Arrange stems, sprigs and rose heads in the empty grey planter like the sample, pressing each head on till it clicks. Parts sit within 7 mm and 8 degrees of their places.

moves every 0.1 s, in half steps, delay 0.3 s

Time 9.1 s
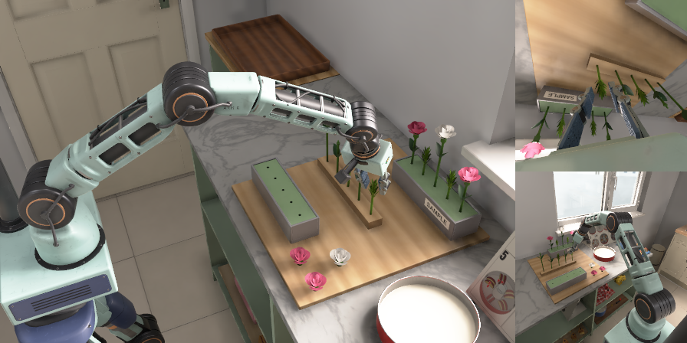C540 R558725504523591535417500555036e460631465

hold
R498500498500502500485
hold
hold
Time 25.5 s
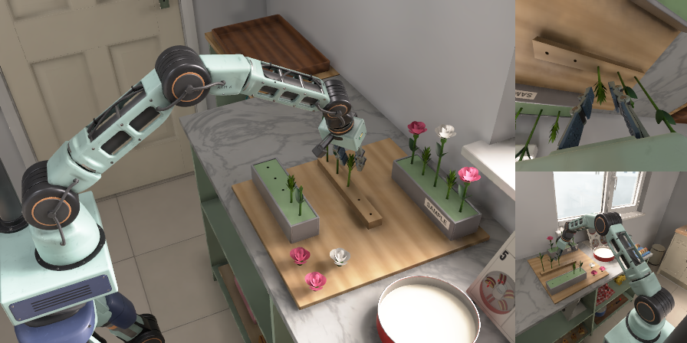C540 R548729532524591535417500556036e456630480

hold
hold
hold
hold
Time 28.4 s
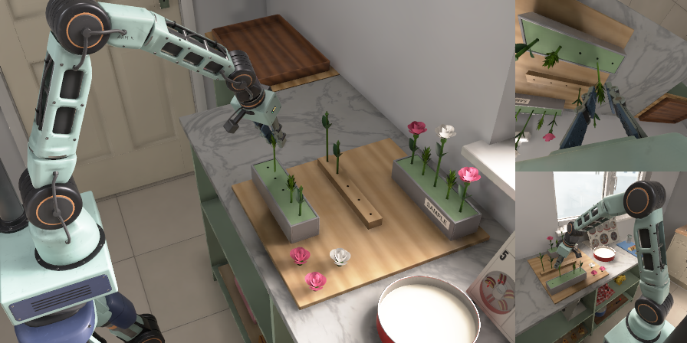C540 R499709534526590535417502555023e417597473

R500518500
R500522500
R500526500
R498526500
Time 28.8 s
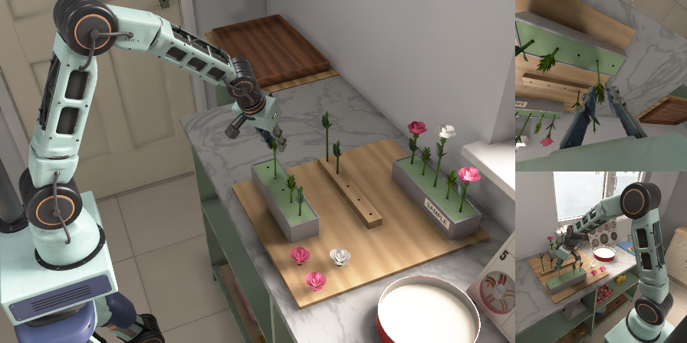C540 R499713534526590535417502555023e419598474

R498516500
hold
hold
R498512498500500498500
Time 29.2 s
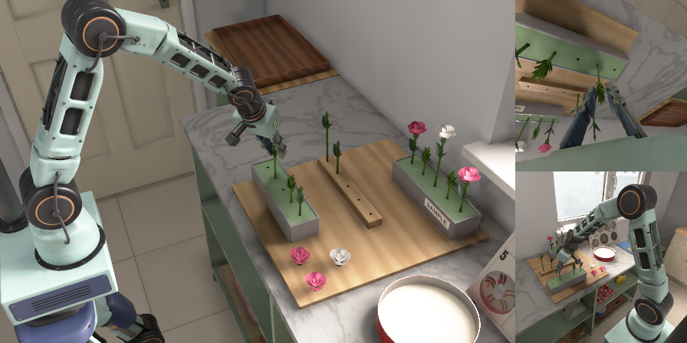C540 R499719534526590535417502556023e422600475

R496526497503500496500
R498528498
R498522500502500498500
R500514500
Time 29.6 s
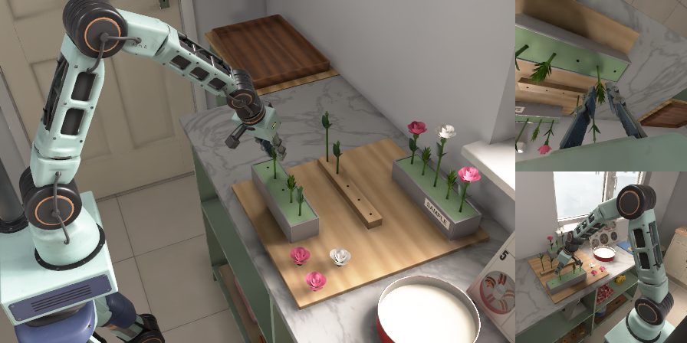C540 R498721534527590535417503555023e423600475

R500508500500500500519
hold
hold
R500500500
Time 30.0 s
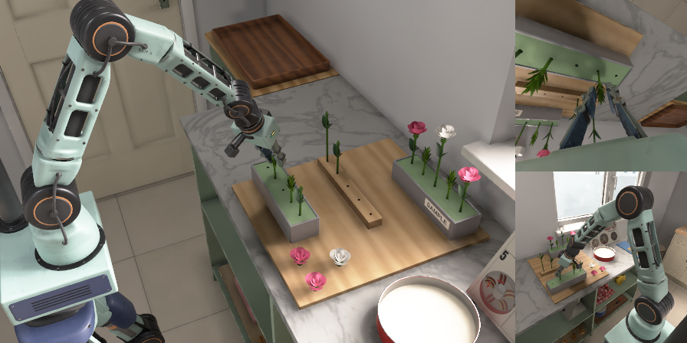C540 R498725534528589537417503556023e426601474

hold
hold
hold
R500472500
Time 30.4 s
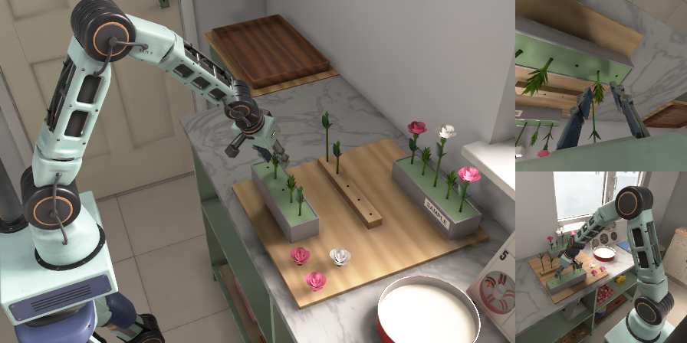C540 R498725534528589537417503556043e426601474

R504446503500502500494
R518436513500510500500
R540442529499520504500
R557452543497528506500
R569460549497534506500
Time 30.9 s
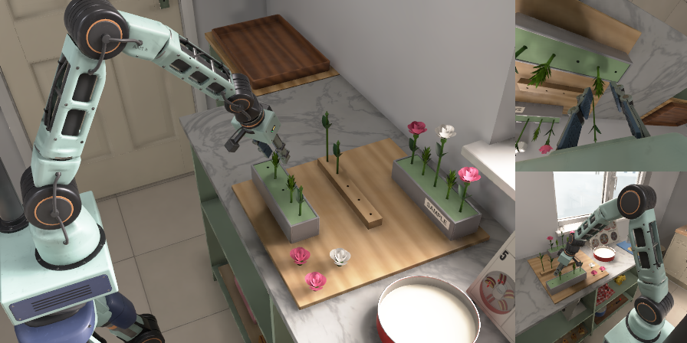C540 R499719534528589537417503556041e422599473

R570466551497536504500
R572468553497536504500
R572466553497536504500
R572466551499536504500
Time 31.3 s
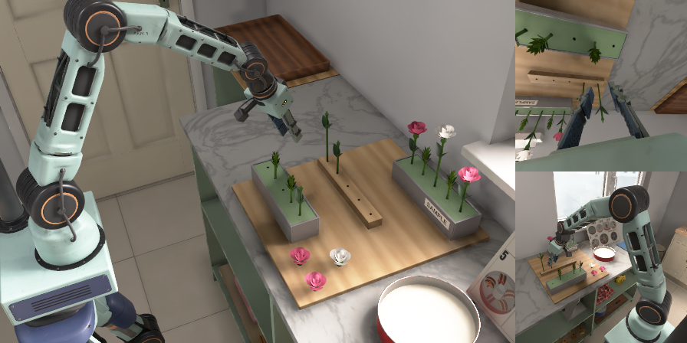C540 R508709541530590531427501569037e422602483

R565468548499534504500
R552474540500528502500
R530484524500516500500
R515490509
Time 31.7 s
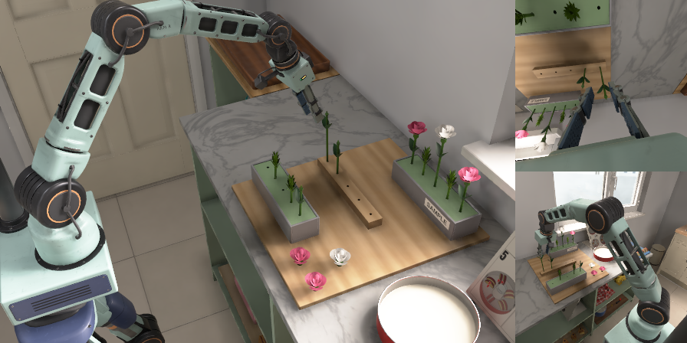C540 R524702552533592520448500586037e429613498

hold
hold
hold
hold
